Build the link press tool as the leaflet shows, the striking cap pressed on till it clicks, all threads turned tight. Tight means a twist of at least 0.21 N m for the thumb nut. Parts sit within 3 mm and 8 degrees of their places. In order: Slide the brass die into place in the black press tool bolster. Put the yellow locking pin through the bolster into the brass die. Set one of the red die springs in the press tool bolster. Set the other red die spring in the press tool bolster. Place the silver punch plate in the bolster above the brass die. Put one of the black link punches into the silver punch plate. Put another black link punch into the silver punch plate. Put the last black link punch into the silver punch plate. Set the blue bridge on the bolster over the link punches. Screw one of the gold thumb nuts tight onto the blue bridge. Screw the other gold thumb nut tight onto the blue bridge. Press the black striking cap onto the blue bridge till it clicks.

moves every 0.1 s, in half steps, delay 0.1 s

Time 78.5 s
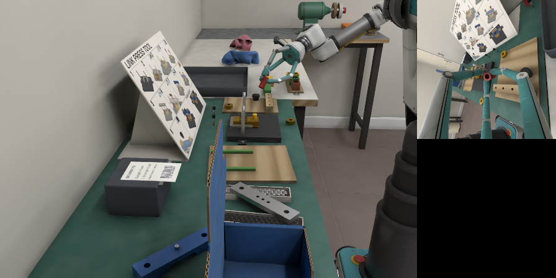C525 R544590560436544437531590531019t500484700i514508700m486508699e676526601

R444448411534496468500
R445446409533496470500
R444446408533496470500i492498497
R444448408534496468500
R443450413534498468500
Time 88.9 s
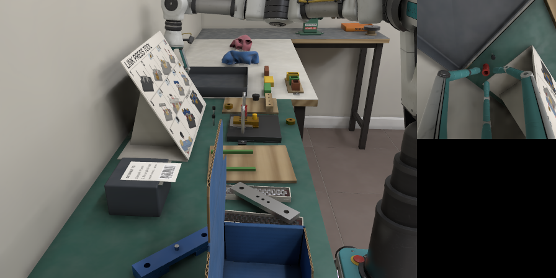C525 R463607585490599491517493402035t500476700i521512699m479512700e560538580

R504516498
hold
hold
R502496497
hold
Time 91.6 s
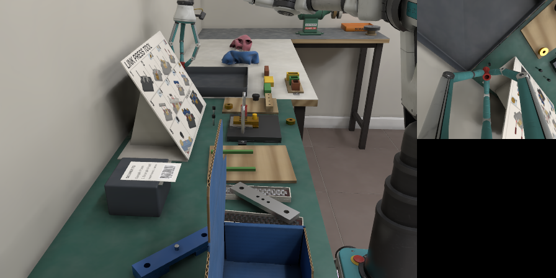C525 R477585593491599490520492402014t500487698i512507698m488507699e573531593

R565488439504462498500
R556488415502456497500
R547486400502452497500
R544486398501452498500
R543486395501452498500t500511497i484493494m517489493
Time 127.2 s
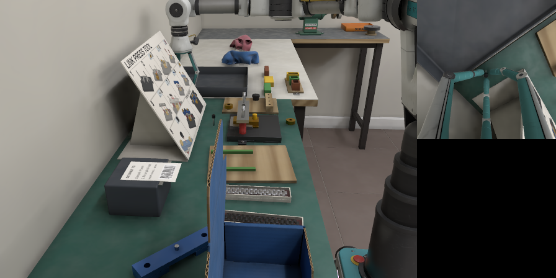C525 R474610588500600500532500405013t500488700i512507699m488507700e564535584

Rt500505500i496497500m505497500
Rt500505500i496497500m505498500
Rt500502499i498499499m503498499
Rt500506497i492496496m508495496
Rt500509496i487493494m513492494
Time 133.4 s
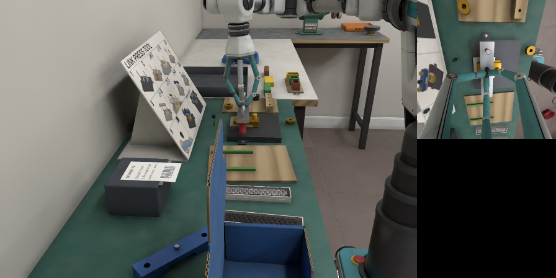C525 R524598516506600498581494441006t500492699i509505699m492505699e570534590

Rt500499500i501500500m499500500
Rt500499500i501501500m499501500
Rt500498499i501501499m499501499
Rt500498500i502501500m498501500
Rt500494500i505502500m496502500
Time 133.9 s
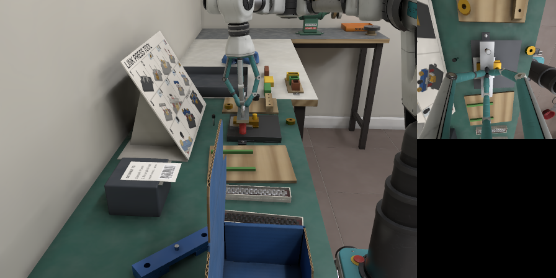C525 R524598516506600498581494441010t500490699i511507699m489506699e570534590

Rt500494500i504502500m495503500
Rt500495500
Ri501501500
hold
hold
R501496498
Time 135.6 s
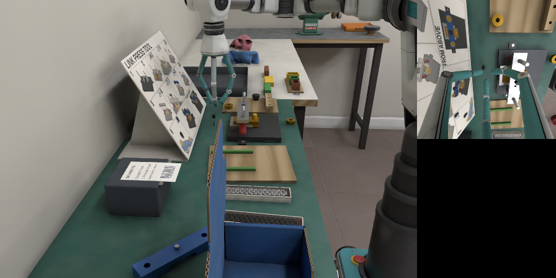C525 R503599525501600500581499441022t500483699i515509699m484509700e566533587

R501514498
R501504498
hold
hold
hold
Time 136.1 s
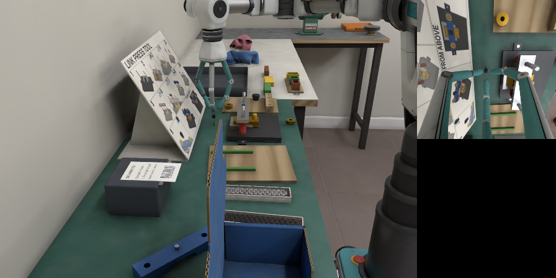C525 R502603526500600500581500441022t500483699i515509699m484509700e566534587

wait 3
R501512498
R500526497
R501536498
R500536497
R502524497
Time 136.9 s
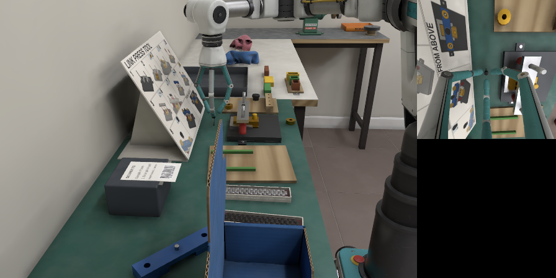C525 R502609526500600500581500441022t500483699i515509699m484509700e566536587

hold
hold
R501498498
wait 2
Rt500504500i496498500m504498500
hold
Rt500504500i496498500m504497500
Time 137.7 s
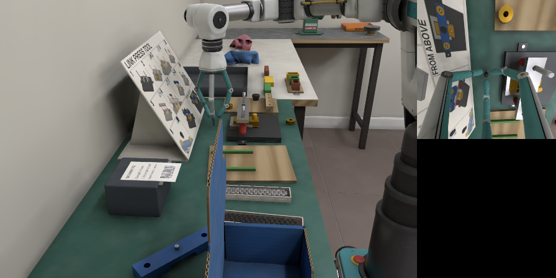C525 R502610526500600500581500441018t500485699i513508699m486508700e566537587

Rt500504500i496497500m504497500
Rt500504500i496497500m504498500
Rt500504500i496497500m505498500
Rt500501500i498499499m502499499
Rt500504498i493496497m507496497
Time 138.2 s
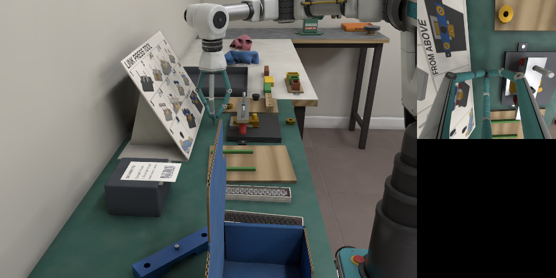C525 R502609526500600500581500441008t500490700i509505700m491505700e566537587

Rt500508496i488493494m512493494
Rt500511496i486492494m514492494
R502488497500496500500t500510497
R505468496500492500500
R510454493499476502500t500509497
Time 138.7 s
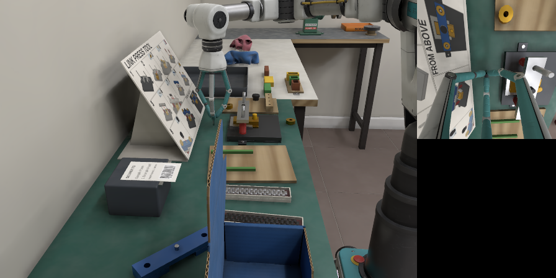C525 R502608526500600500582500443006t500491699i508505699m492505699e566536587

R520450487500454500500
R528456483500432500500
R533460480500418500500
R534462478500410500500
R537462477500408500500
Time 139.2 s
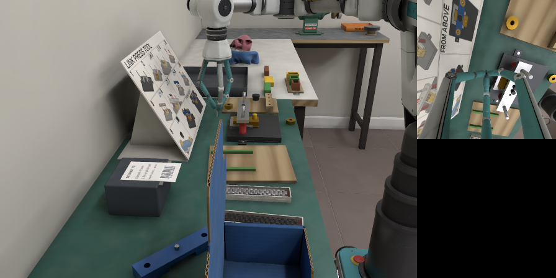C525 R506600523500600500598500479006t500491699i508505699m492505699e567533588

R535462476500406500500
R536462479500406500500
R536462479500408500500
R537464477500408500500e505480504
R537464477500408500500
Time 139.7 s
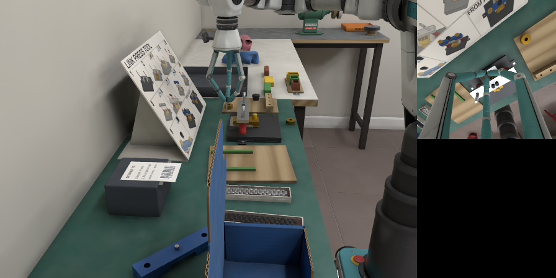C525 R513592519499600500589501546006t500491699i508505699m492505699e568529588

R536464479500408500500
R536462479501406498500
R534462478501406498500
R532470477500414500500
R530482480500426500500
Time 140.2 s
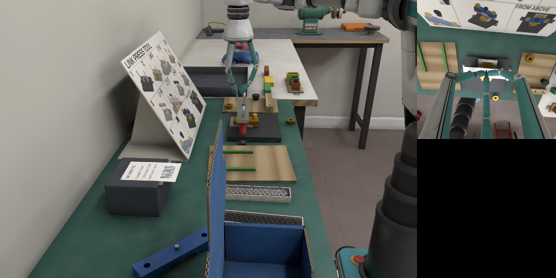C525 R521585515500600500540500592006t500491699i508505699m492505699e568526588

R522502487500446500500
R513522492500468500500
R506528495
R502520497
hold
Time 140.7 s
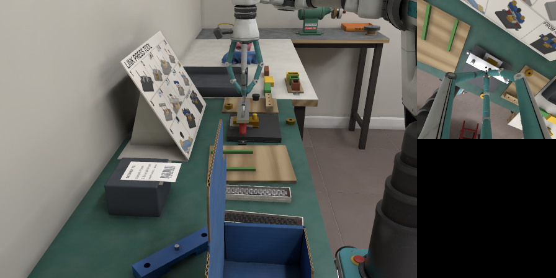C525 R524587513500600500511500599006t500491699i508505699m492505699e568528588

R501502498
hold
hold
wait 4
R501502496503500500500
R499508494i487493495m513491495
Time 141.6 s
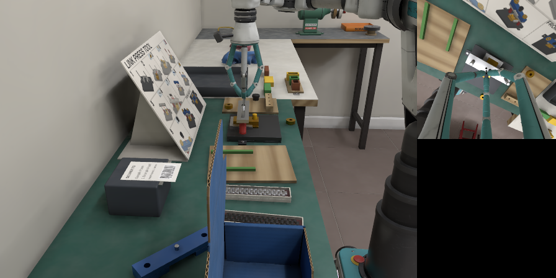C525 R524588513500600500511500599006t500491699i508505699m492505699e568528588

R499516494504498498500
R501518496
R502518497
R502516497
R502518497
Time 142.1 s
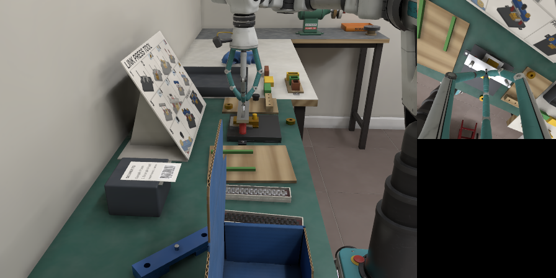C525 R524592512501600502510498600006t500491699i508505699m491504699e567530587

R501518498
R501522498
R501522498
R502524497
R502522497
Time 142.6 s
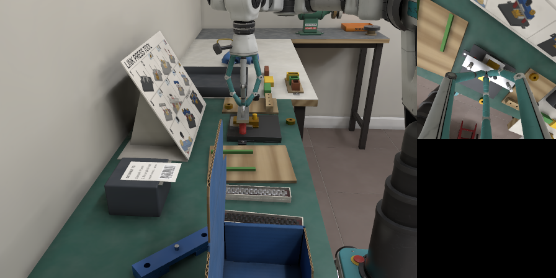C525 R524596512501600502510498600006t500491699i508505699m491504699e567532587

Ri488493495m514493494
R501506498
hold
hold
Rt500505498i494496497m507496497
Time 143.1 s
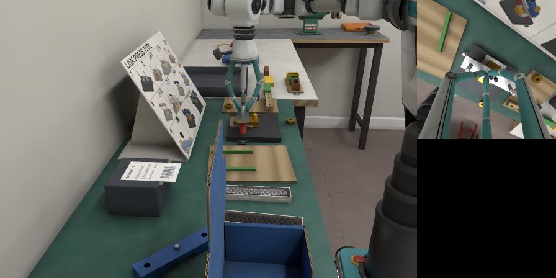C525 R524599512501600502510498600006t500491699i508505699m491504699e567533588

Rt500501500i499500500m500500501
Rt500499500i501501500m499501500
Rt500498500i501501500m498501500
Rt500498500i502501500m498501500
Rt500497500i503501500m498502500
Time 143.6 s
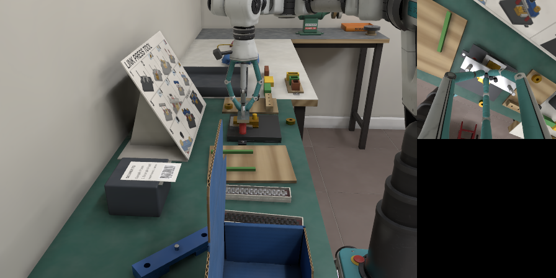C525 R524599512501600502510498600010t500488699i509506699m490505699e567533588

Rm498502500
Ri502501500m498502500
Rt500498500i502501500m498501500
Rm498501501
R501490498
R501476498i501501501
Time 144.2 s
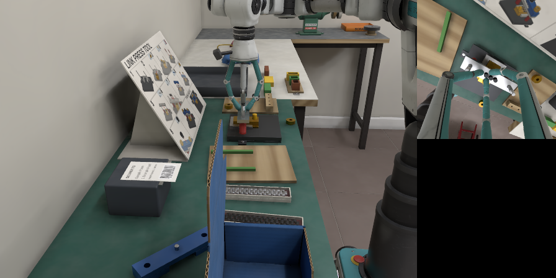C525 R524599512501600502510498600016t500485699i512507699m487507699e567533588

R500456497i499500500m502499499e500476503
R502438497t500504499i493496498m508496497
R502434497t500499501i501500500m500501500
R502438497m497502501
R502454497t500498501
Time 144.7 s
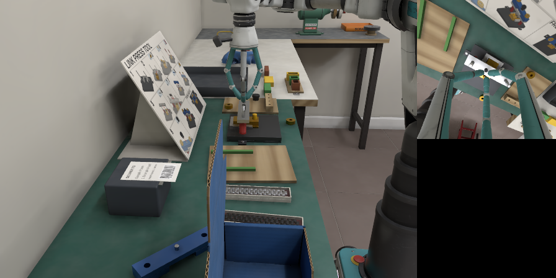C525 R524588512501600501510498600015t500485699i512507699m488507699e567527587

Ri501501501
hold
hold
hold
B500502500
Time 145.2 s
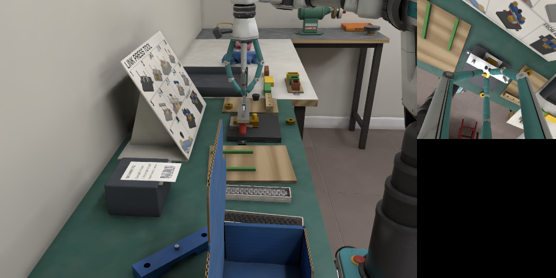C525 R524585512501600502510498600017t500485699i513508700m487508699e566526587

B500509500
B500521500
B500536500
B500549500
B500557500
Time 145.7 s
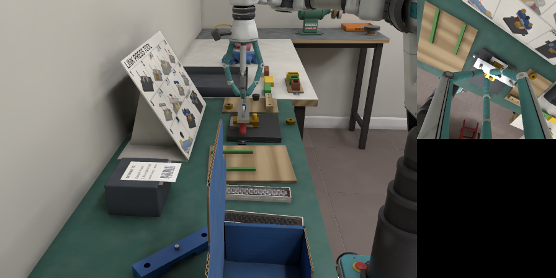C525 R521585496501600501510499600017t500485699i513508700m487508699e563526572

B500559501
B500556501
B500549500
B500538500
B500525500
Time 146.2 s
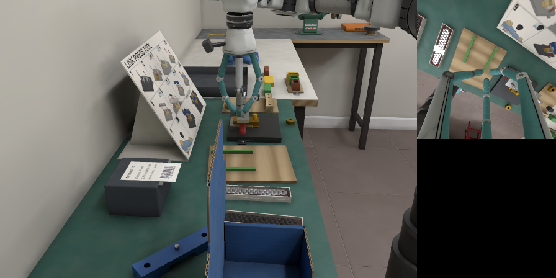C525 R517585467501600502510498600017t500485699i513508700m487508699e560526544

B500510500
hold
hold
hold
hold
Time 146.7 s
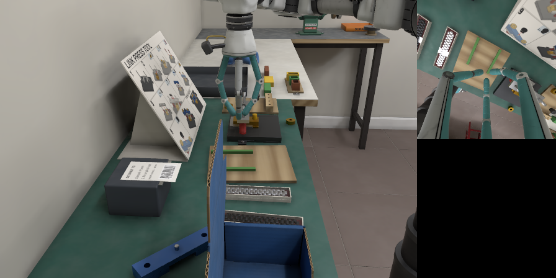C525 R517585469501600501510499600017t500485699i513508700m487508699e560526543

R500496490
hold
hold
hold
hold
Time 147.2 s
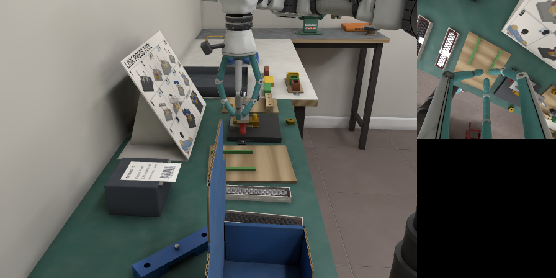C525 R517585467501600502510498600017t500485699i513508700m487508699e559526542

R498480496t500498500i502501500m498501500
R491466488t500492500i507504500m493504500
R470464473t500487500i511507500m489507500
R448476456t500484500i514508500m486508500
R426490432500498500500t500485500i513508500m486508500
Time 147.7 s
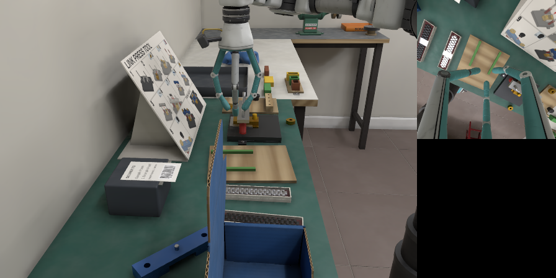C525 R512580464501600501510498600044t500471699i524514700m476514699e555524538

R415500414500494500500m491505500
R421510396500486500500
R433518383499476502500
R452526374499468502500
R464530368496464502500
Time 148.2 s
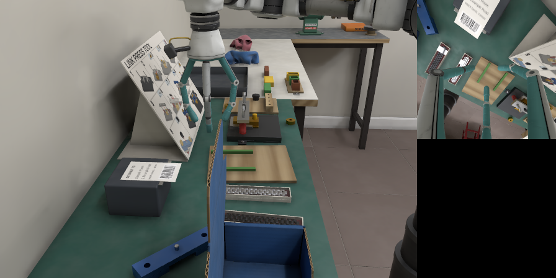C525 R497583443502600501498499600063t500462699i533519700m467519699e540524517

R472534367497462500500
R475536366497462500500
R475536366496460502500
R475534366496460502500
R475534366496460502500
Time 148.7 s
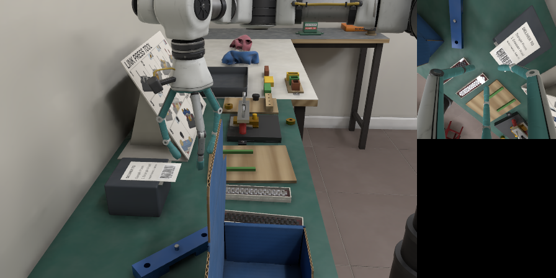C525 R490591415502600500470501595063t500462699i533519700m467519699e530528493

R475534366496462502500
R474536368496462502500
R474536371496462502500
R479536387496466502500
R484538408496474502500
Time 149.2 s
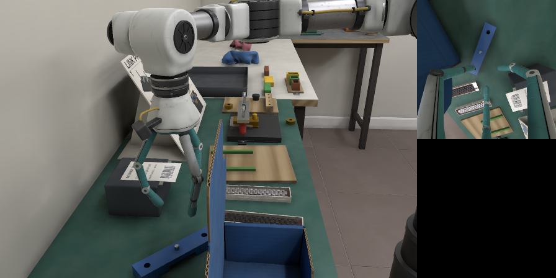C525 R484599385502600498443503582064t500462699i533519700m467519699e528530466

R490542443499484502500
R496544472499492502500
R500532490
R501516498
hold
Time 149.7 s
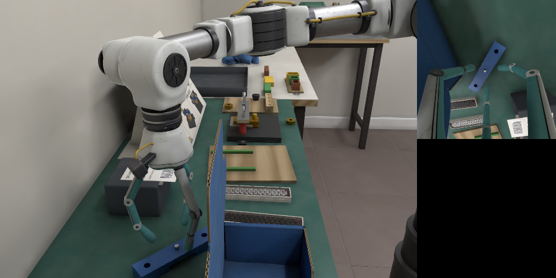C525 R483606380502600497438503579064t500462699i533519700m467519699e529534458

R503500500
hold
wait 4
R500510500
R499520502
R499528502
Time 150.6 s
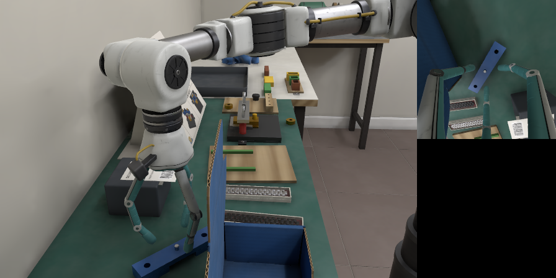C525 R482608380502600497439503579064t500462699i533519700m467519699e529535458

R500530500
R503528500
R501526498
R501518498
hold
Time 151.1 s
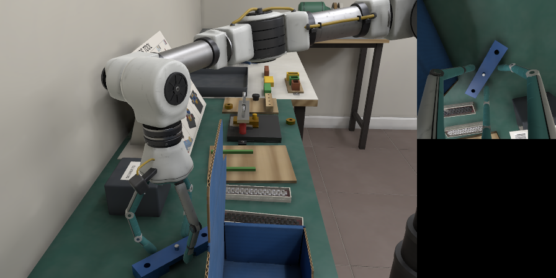C525 R482614381502600497439504579064t500462699i533519700m467519699e529538458

hold
R503498500
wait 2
Rt500505500i495497500m504497500
Rt500511500i490494500m509494500
Rt500512500i489493500m510494500
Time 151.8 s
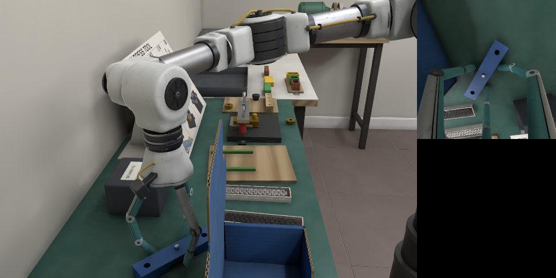C525 R482614381502600497439503579057t500465699i530518700m469518699e529538458

Rt500501500i498498499m502499500
Rt500505498i494496497m506496498
Rt500514496i485490495m514491495
Rt500520494i479487492m522487492
Rt500520494i484487494m516488494
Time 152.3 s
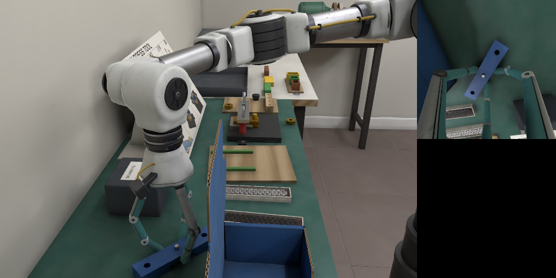C525 R482615381502600497439503579031t500472698i513513696m487513696e529538458

R501488498t500524493i489485495m511486496
R500472500t500521495i486486495m513487496
R496448502m513487495
R494422505500498500500
R491402518500496500500i491486495m508487495
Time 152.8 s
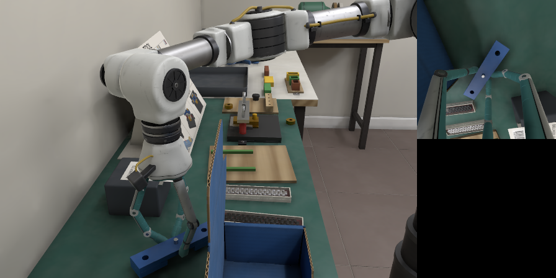C525 R481606381502600497438503578027t500471699i509513696m491513696e529535458

R496394539500494500500
R503406567500490500500i493485495
R513428597500484500500
R520448617500478500500m507486495
R525460631500476500500
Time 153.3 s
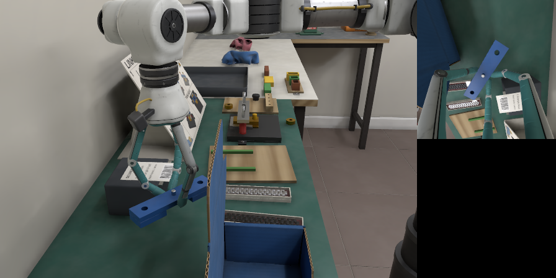C525 R482591396502600497432503573027t500471699i509512696m491512696e528526474

R530466634501476498500i493485495m506486496
R534472635501476498500
R536476632501476498500i494484495m505486496
R540480630501476498500
R543484629501476498500
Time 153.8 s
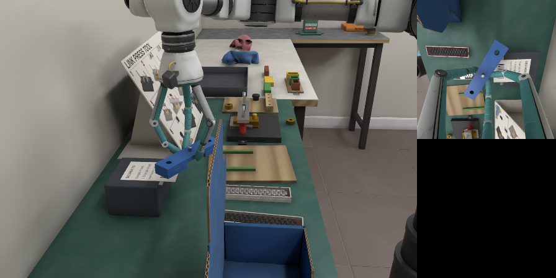C525 R489585425502600498420503560026t500471699i509512696m490511696e533525502

R546486629501478498500
R549490629501478498500i495484496m505485496
R552490628501478498500
R552490628501478498500
R552490628501478498500
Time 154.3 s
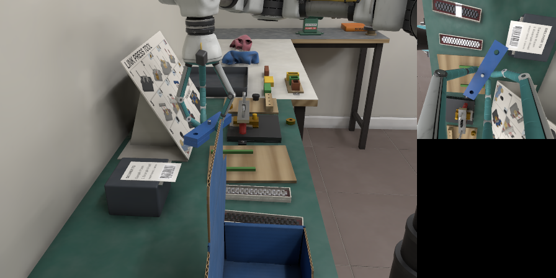C525 R499584453502600498411503545026t500470699i509511696m490511696e546526527

R550490627501478498500
R550490627501478498500i496483496m504485497
R549490629501480498500
R550490630501480498500
R550490630501478498500
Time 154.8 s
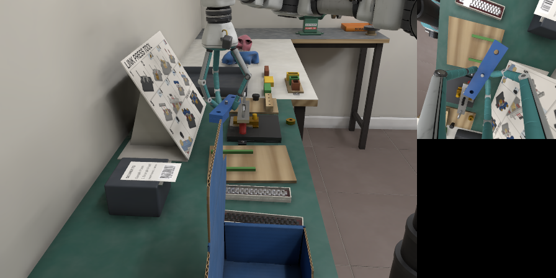C525 R509582481503600498405503531026t500470699i510511696m490511696e565526547

R550490627501478498500
R550490627501478498500
R550490624501480498500i497483496m503485496e608494556
R545494613500482500500
R537504590500484500500
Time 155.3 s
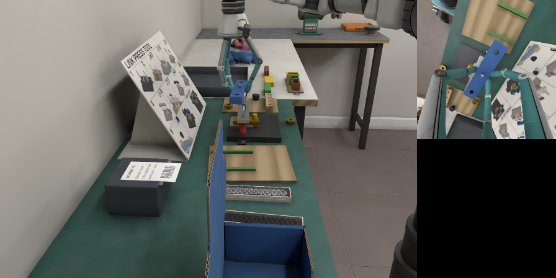C525 R519581508503600499401503516026t500470699i510510696m490510696e587526560

R526516562501488498500i489489495m509490495
R515530534
R506530512
R502520501
R501506498502500501500i491486495m508487495
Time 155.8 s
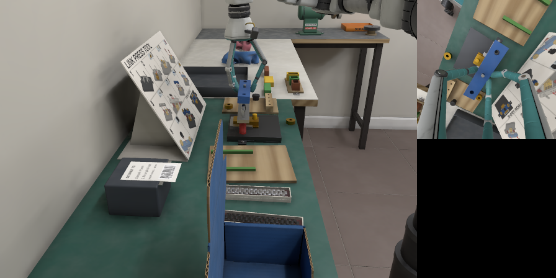C525 R522587516504600499401504511026t500471699i508512696m491512696e595528562

R502500497
hold
hold
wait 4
R498498496498498496500i492485495
R496502495499498492500
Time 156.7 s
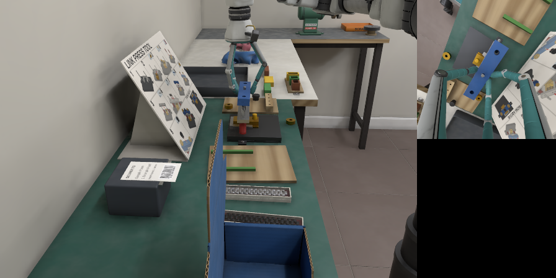C525 R522587516504600500401504511026t500471699i508512696m491512696e594528562

R496508495
R498510496
R500512497
R501514498
R501518498
